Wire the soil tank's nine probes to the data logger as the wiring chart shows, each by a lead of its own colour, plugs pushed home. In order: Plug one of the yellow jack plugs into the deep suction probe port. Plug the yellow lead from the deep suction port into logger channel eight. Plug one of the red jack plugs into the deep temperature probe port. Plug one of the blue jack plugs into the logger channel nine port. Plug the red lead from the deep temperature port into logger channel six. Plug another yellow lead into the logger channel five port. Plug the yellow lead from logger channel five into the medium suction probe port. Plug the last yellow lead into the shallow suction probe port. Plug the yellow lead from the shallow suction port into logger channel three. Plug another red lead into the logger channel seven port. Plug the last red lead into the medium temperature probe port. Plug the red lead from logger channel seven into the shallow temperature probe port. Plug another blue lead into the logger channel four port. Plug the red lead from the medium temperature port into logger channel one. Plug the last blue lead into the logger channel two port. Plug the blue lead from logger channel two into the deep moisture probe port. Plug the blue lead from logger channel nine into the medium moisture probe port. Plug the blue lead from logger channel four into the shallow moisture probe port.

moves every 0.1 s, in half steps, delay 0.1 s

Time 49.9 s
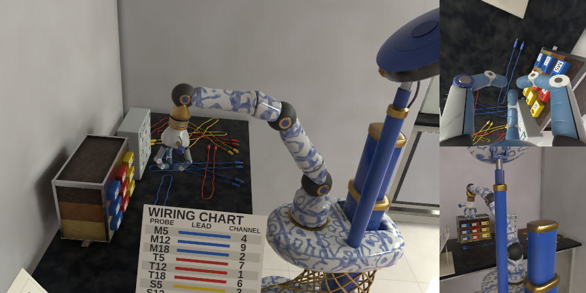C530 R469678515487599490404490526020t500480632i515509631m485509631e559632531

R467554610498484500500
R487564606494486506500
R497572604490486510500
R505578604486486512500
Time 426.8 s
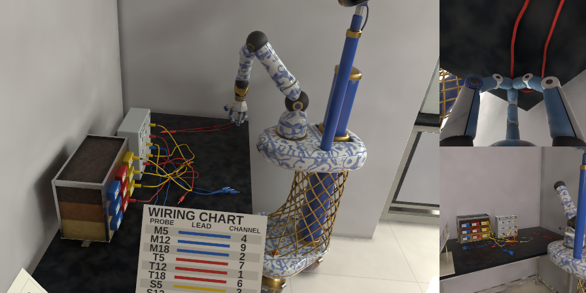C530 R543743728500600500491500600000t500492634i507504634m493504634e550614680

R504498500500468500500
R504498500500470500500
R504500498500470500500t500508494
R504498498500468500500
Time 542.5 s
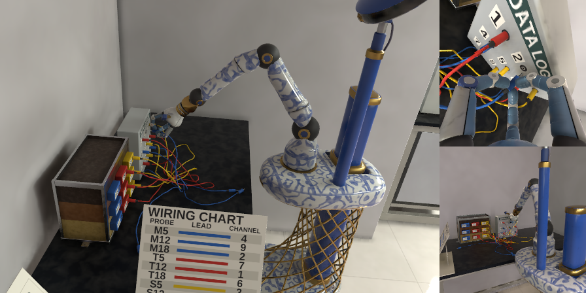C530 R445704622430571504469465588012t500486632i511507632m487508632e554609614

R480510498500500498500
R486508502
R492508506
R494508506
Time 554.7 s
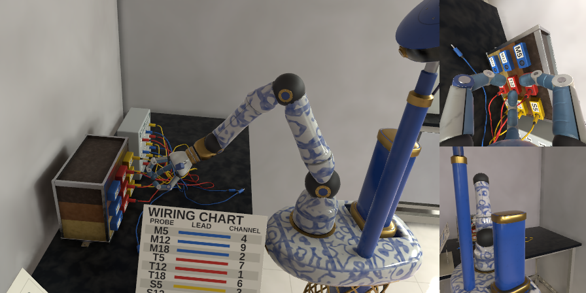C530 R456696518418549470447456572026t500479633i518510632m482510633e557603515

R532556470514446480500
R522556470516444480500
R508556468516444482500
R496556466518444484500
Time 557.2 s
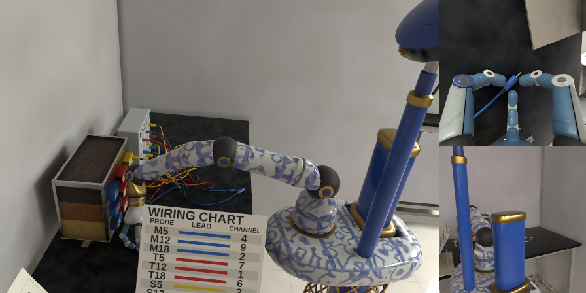C530 R449746488510586449424474441024t500480633i518510632m483510633e515655506

R500508498t500504500i496498500m504497500
Rt500504500i496498500m503498500
R500508500t500499500m500499499
Rt500499500i498499500m501499499
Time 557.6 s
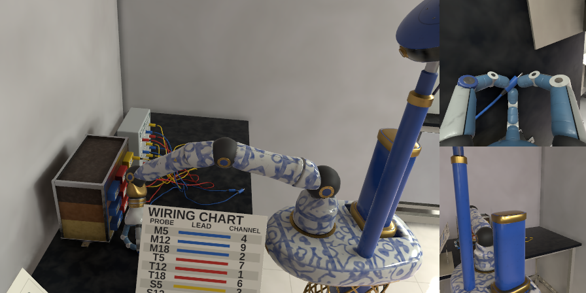C530 R449747488510586449424474441015t500485633i515509632m487508633e515655506

Rt500501499i497498499m504498498
Rt500504498i496497498m506497497
Rm505497497
Rt500503499m503497498
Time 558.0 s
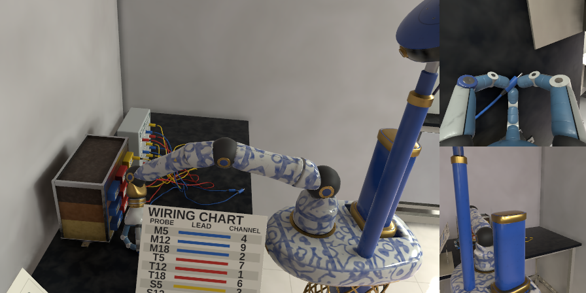C530 R449747488509586449424473441014t500486632i515508631m489508632e515656506

R502504500
R508486502500502500500
R518466506498508500500
R528458512494520498500i499500500m502496498
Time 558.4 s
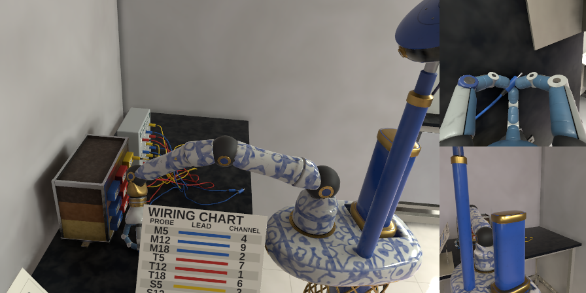C530 R451744489508585449422473443011t500486632i512506630m489508632e516650506

R532466520492532498500t500502499i501501501m501496498
R532474524490538498500e532430526
R532476524490540500500t500501499m501497499
R532476524490540500500
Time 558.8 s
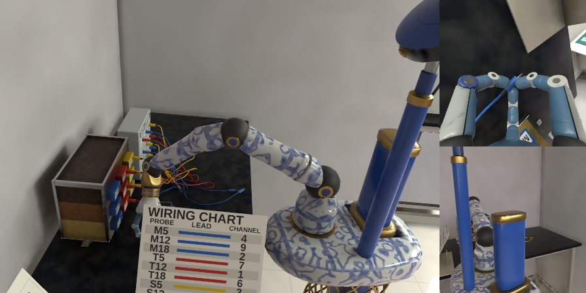C530 R457737493494582443410471468012t500486633i512507631m488507633e523635510

R528478522492538500500
R522480522492538500500
R520480522492540502500
R518482520494540502500
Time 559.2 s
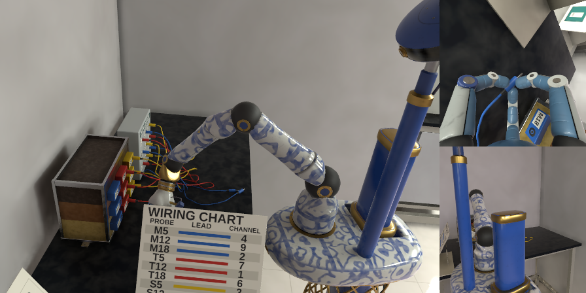C530 R461733497476578442405469497012t500485632i512507631m488507633e531625514

R516482518494540502500
R514482516494538504500
R514482518494538504500
R514482518494540504500
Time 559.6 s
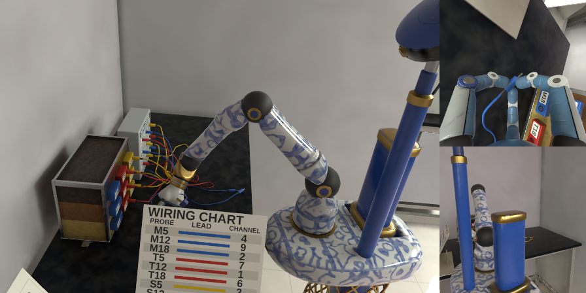C530 R464729501458575449409467526012t500485632i512507631m488507633e538617515

R514482518494540506500
R516482516496540506500
R514482516496540506500
R504482516496542504500
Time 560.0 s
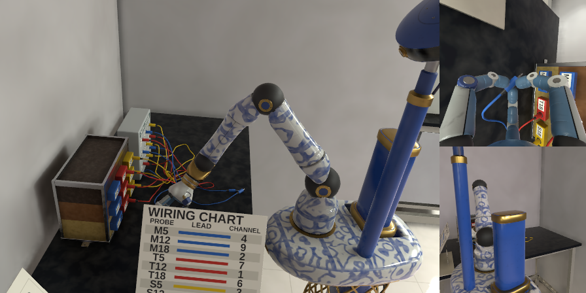C530 R467725506442572462423465553012t500485632i512507631m488507633e545611515

R490484516498544504500
R466486516498548504500
R444488515500550502500t500503499i499499500m502497499
R418496515500552502500t500503498m502496498
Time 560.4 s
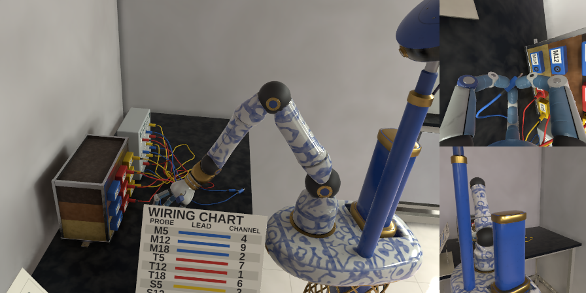C530 R460722510431571484446465577012t500485633i512507631m488507633e547609509

R406510513500548500500t500504498i498499499m503496498
R418532509502534500500i498499499m504496497
R438548505502520502500
R458550502
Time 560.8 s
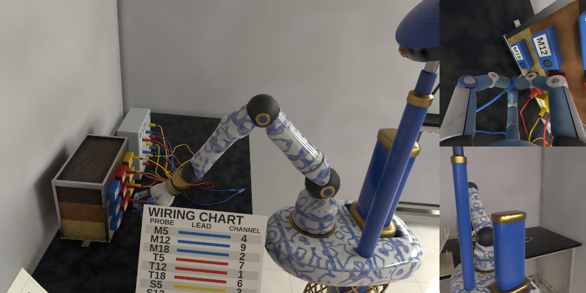C530 R445727513430571501466466588011t500486633i511506630m488507633e539615501

R472542502t500504497
R486524500
Rt500504498i501500501
R500500500500500500500t500503498i502501501m503496498
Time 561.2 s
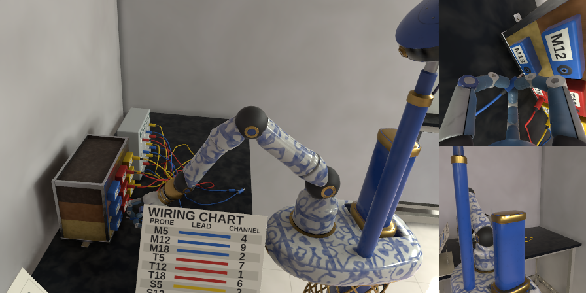C530 R440735513429571503468465588010t500486632i510506630m488507633e531624498

hold
hold
R486498502i500501500m502497498
R474496506502502498500i499500500
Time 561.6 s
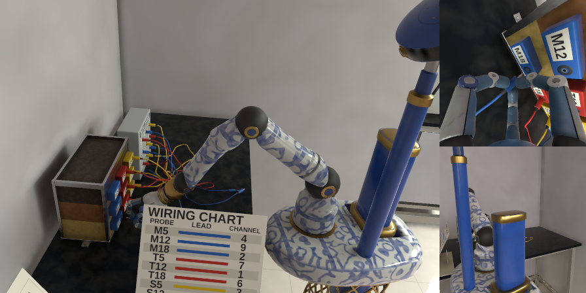C530 R440735514430571503468465588012t500486633i512507631m488507633e531624498

R476500510
R484506510
R490508508
R492508504
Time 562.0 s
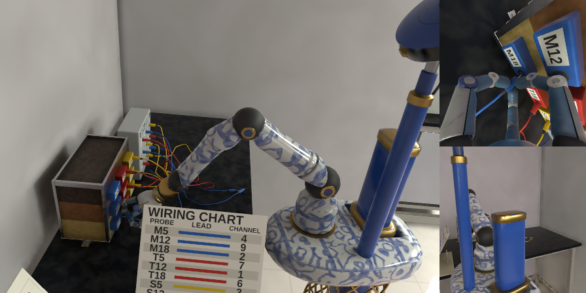C530 R435736516430572504469465588011t500486633i511507631m488507633e529626500

R494500502
R496496502
R496494500
hold
